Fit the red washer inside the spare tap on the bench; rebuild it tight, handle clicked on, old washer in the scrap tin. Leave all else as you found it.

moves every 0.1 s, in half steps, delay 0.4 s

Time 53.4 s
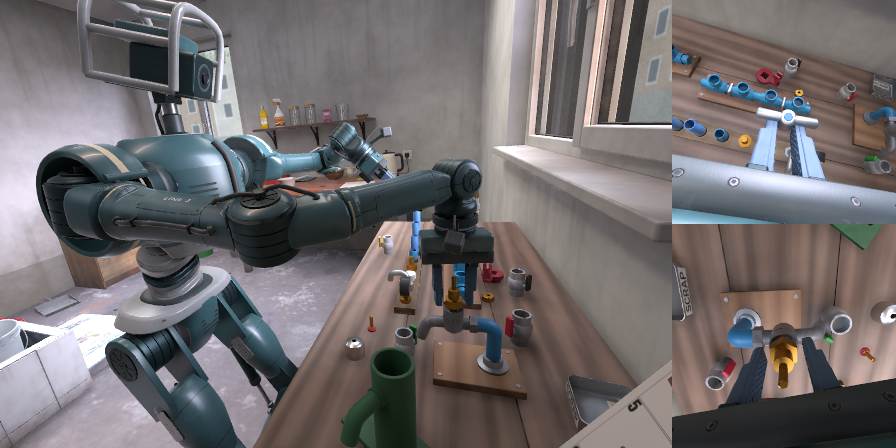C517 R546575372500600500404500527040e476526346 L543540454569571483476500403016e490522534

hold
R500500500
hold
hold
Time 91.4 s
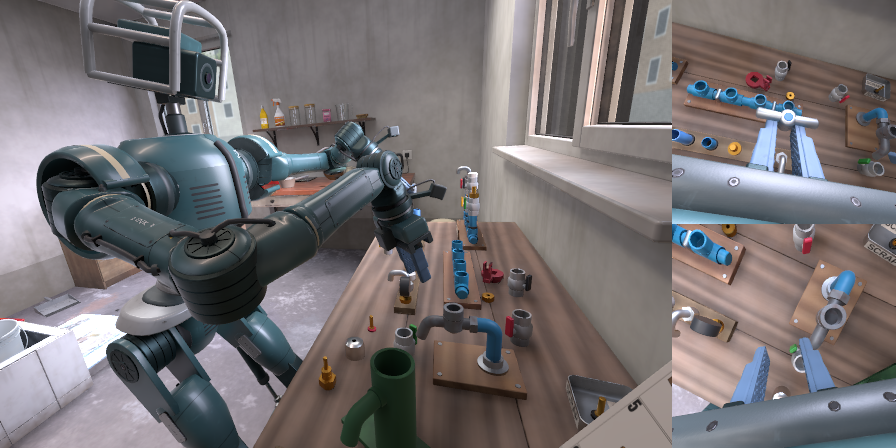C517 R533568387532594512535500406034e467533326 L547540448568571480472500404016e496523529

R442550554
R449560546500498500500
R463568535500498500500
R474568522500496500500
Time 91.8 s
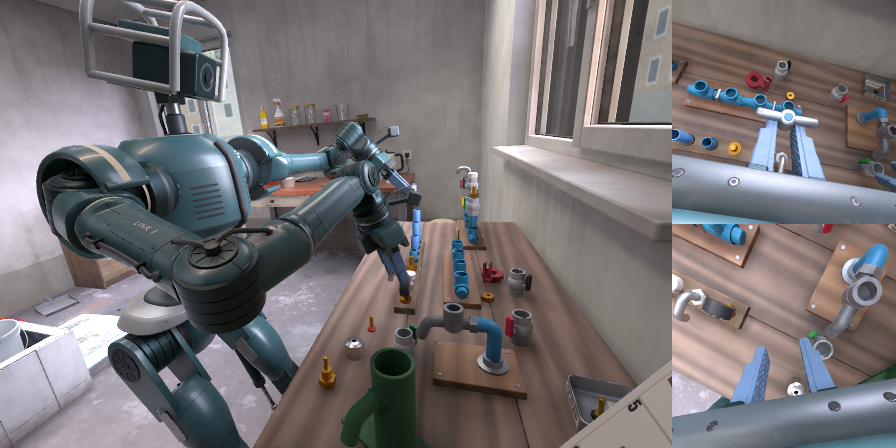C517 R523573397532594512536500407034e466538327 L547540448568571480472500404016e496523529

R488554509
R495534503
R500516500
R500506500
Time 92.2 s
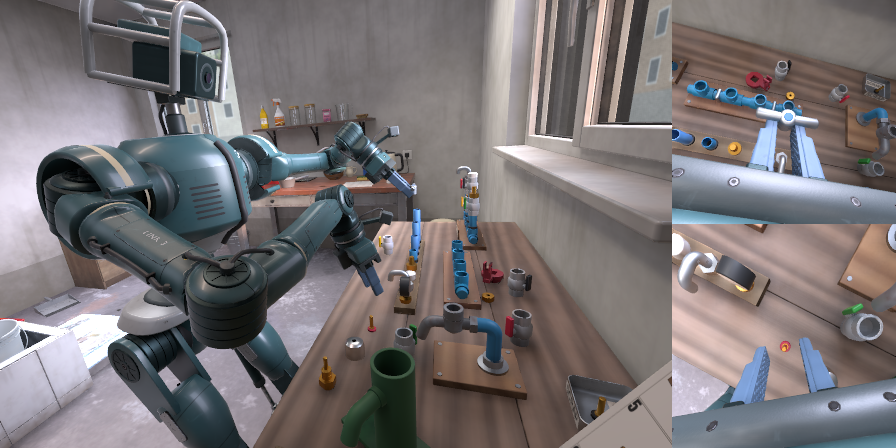C517 R513588406532594513538500408034e465546330 L547540448568571480472500404016e496523529

hold
hold
R499508496
R498518492
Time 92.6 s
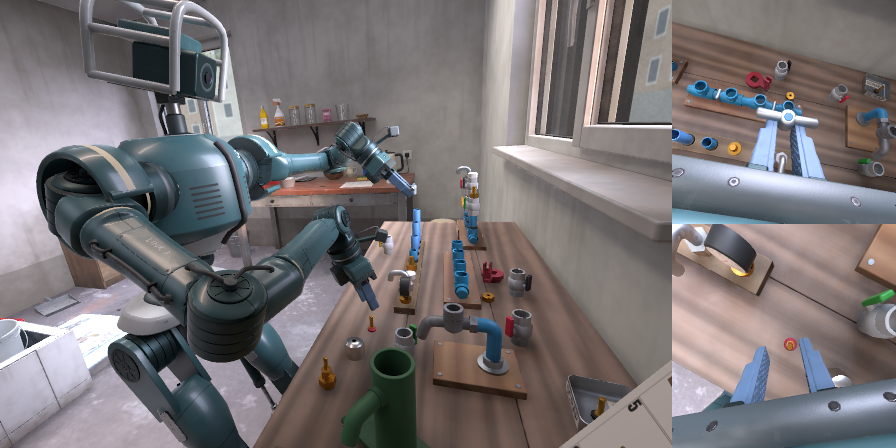C517 R512593406532594513539500408034e464548331 L547540448568571480472500404016e496523529

R498532492
R497542495
R498538498
R500526498
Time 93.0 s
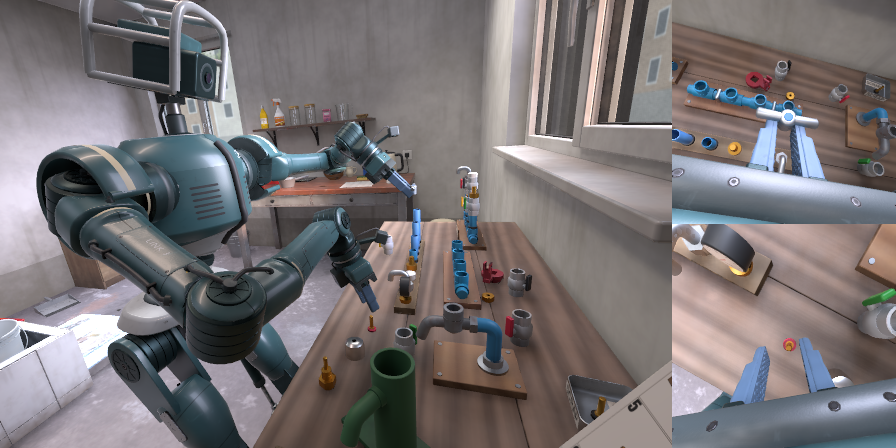C517 R512595405532594513539500408034e463549330 L547540448568571480472500404016e496523529

R500512500502502500500
hold
R500500500500500500500
hold
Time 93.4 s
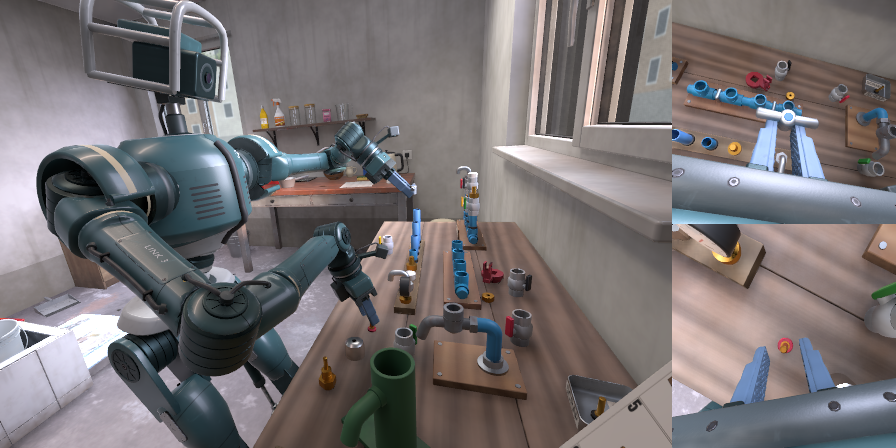C517 R512602405532594513539500408034e461552330 L547540448568571480472500404016e496523529

R500500500500500500466
hold
hold
hold
hold
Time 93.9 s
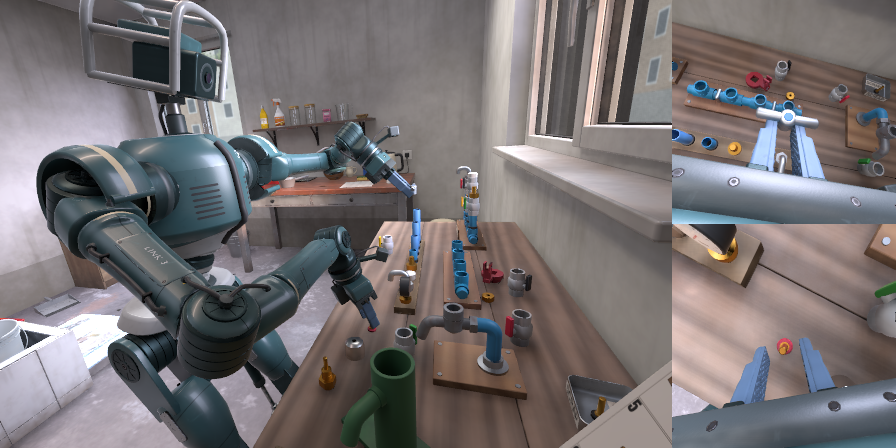C517 R512603405532594513538500407032e461552330 L547540448568571480472500404016e496523529

hold
R502498500
R502490500
R500474502
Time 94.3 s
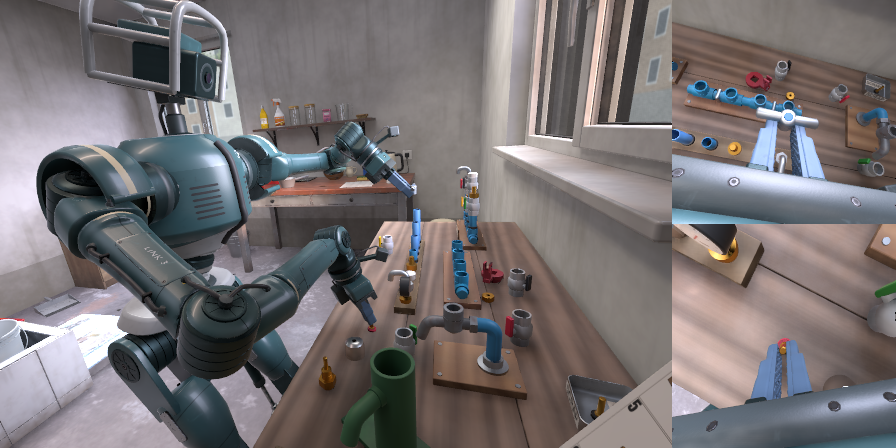C517 R512603405532594513538500407007e461552330 L547540448568571480472500404016e496523529

R500450502
R502428500500502500500
R507410492500510500500
R513402485500516500500
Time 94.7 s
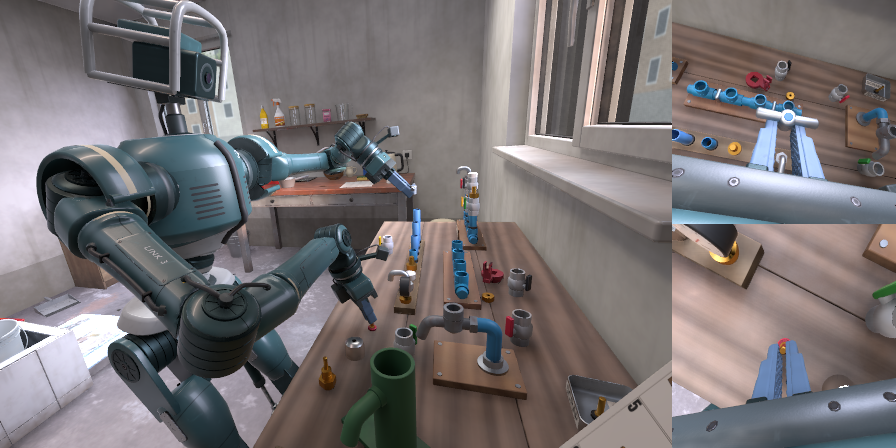C517 R512600405532594513538500407007e462551330 L547540448568571480472500404016e496523529

R523404474500518500500
R535414462498520500500
R549432444498520500500
R559452432500520500500
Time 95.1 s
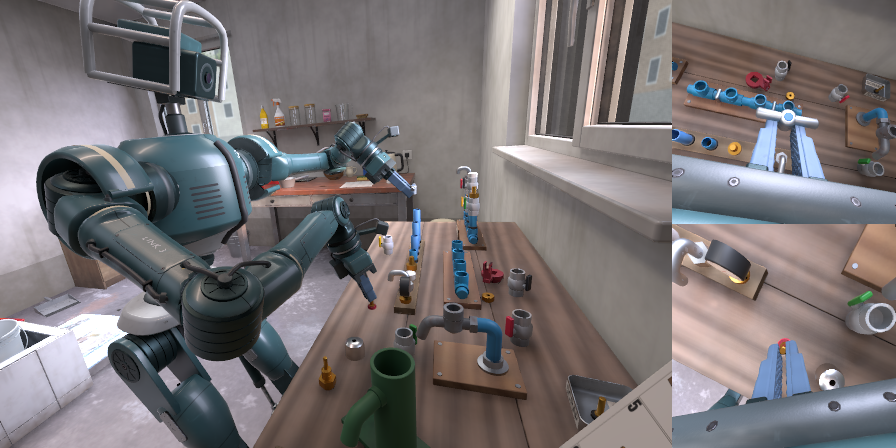C517 R513582403533594511532500405007e465543329 L547540448568571480472500404016e496523529

R565474422500518500500
R566492420500518500500
R562504427500516500500
R555508435500514498500
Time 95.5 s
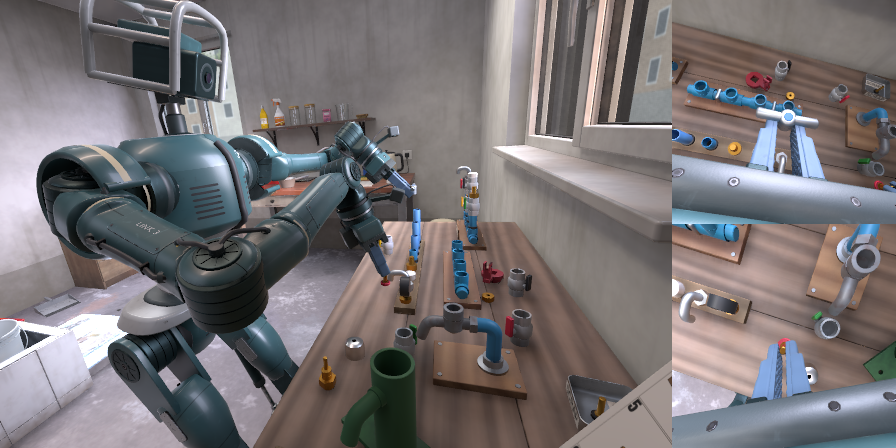C517 R523567392534594506518500402007e466535326 L547540448568571480472500404016e496523529

R541506452500510498500
R524504470
R512502487
hold
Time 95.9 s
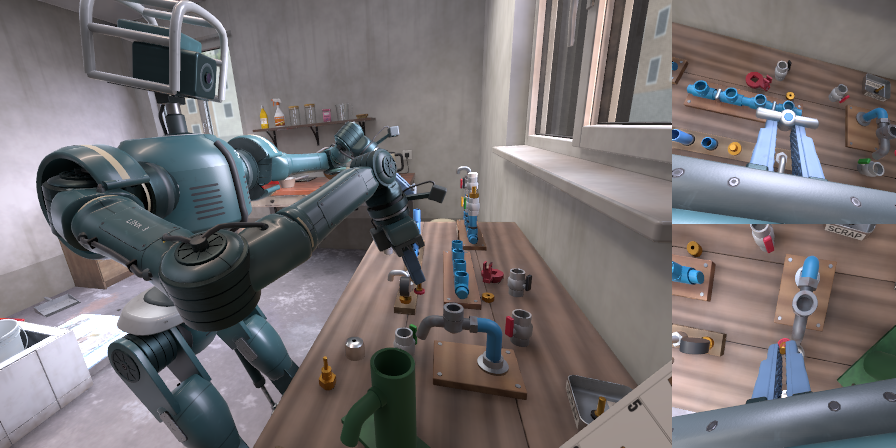C517 R537567375534594502506500400007e465533324 L547540448568571480472500404016e496523529

hold
hold
hold
R510500500
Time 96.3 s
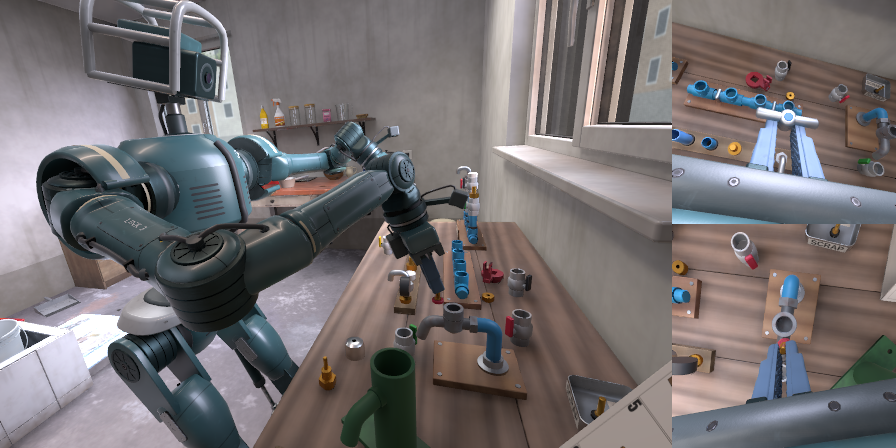C517 R539568373535594502504500400007e465533323 L547540448568571480472500404016e496523529

R522500499
R530502497
R530504497
R520512498
R508518498
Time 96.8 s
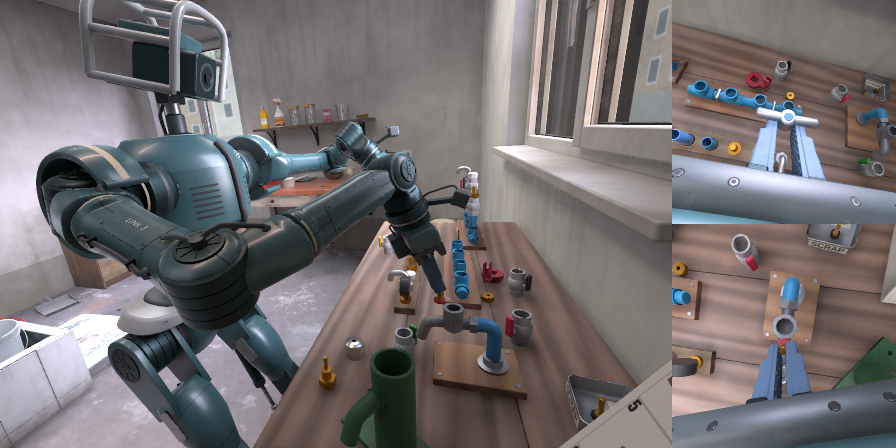C517 R541568373534594502505500400007e466532325 L547540448568571480472500404016e496523529

R502520500
R500516500
hold
R500502500
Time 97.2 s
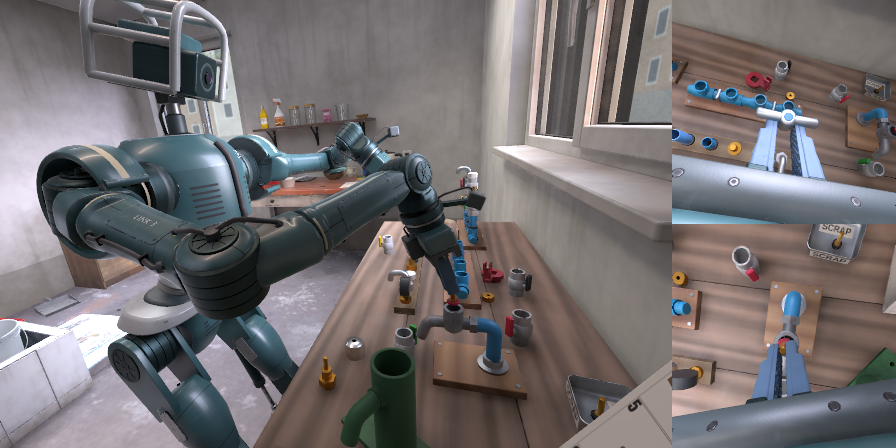C517 R546570372534594502505500400007e467532327 L547540448568571480472500404016e496523529

hold
hold
R500504500
R500508500
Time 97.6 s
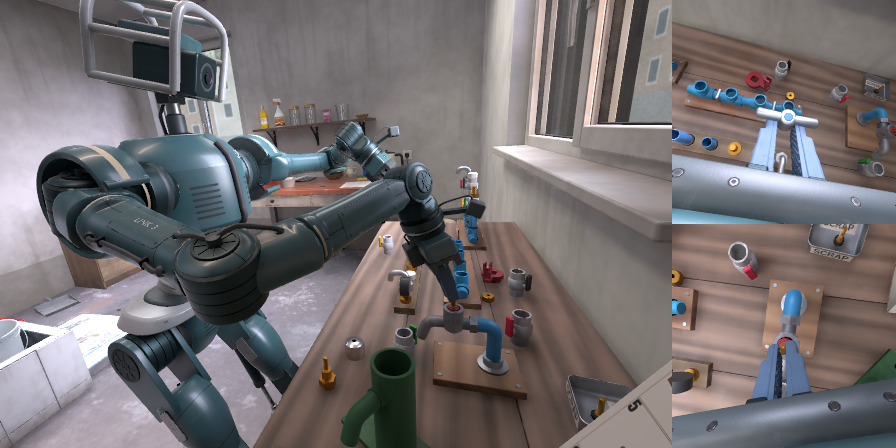C517 R546572372534594502505500400007e467534327 L547540448568571480472500404016e496523529

R500514500
R500516498
R498514500
R498510500
R500506500
hold
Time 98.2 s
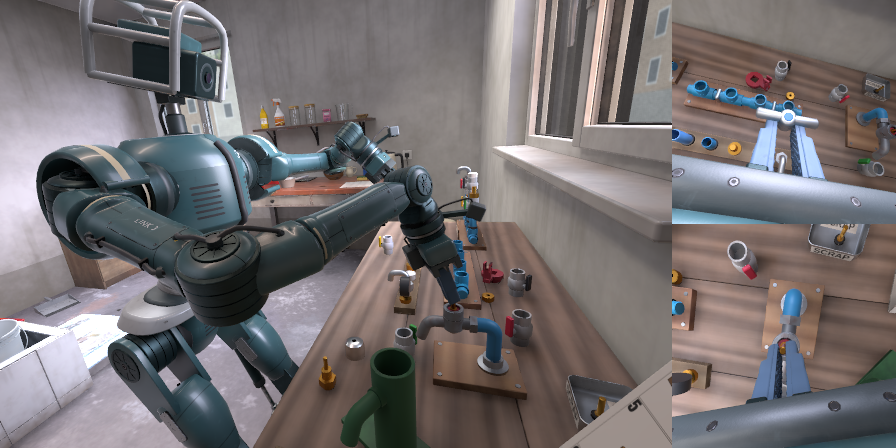C517 R546574372535594502505500400007e467535327 L547540448568571480472500404016e496523529

hold
R500504500500500500523
R498498500
R498488500
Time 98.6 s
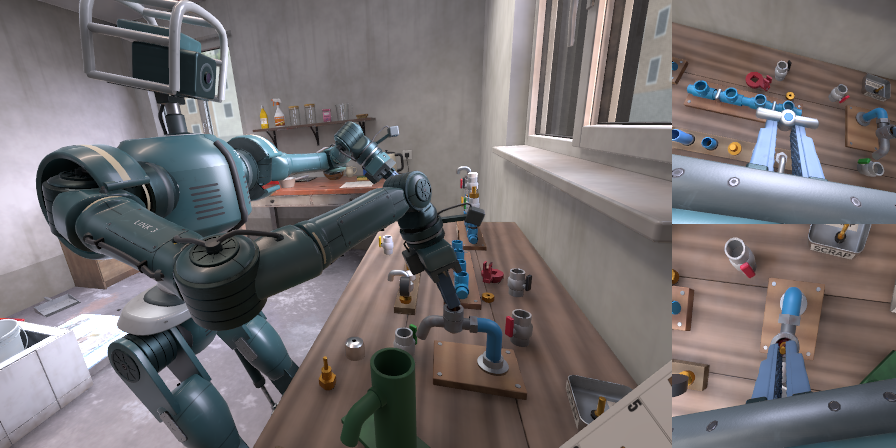C517 R546575372535594502505500400007e467535327 L547540448568571480472500404016e496523529

R500472500
R498454500498498502500
R494442499
R479446498497492503500
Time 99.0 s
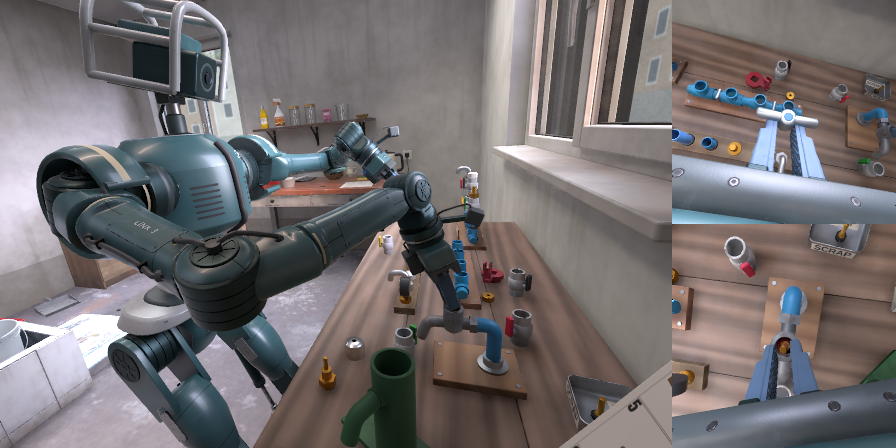C517 R546574372535594502505500400025e467535327 L547541448568571480472500404016e496523529

R462462496495484505500
R445478494492474508500
R435488492490468508500
R428496491490466510500
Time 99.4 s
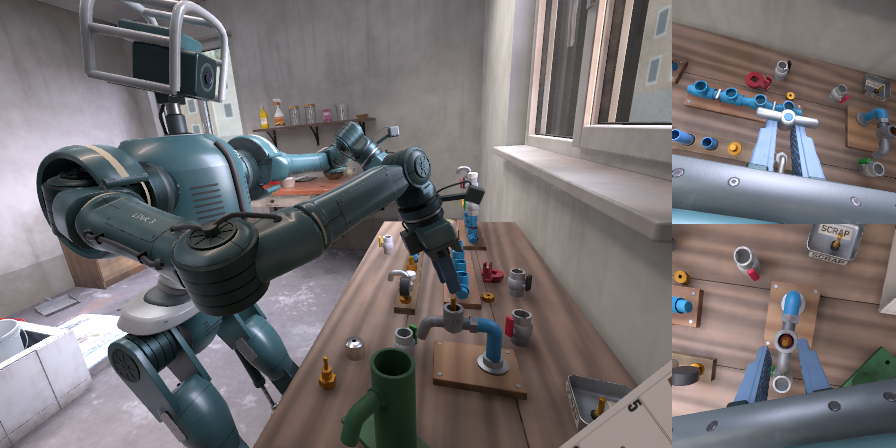C517 R542563372533594501509498400030e467529326 L547540448568571480472500404016e496523529

R428502491490466512500
R428508491490466512500
R426512492490464512500
R426512492492464512500
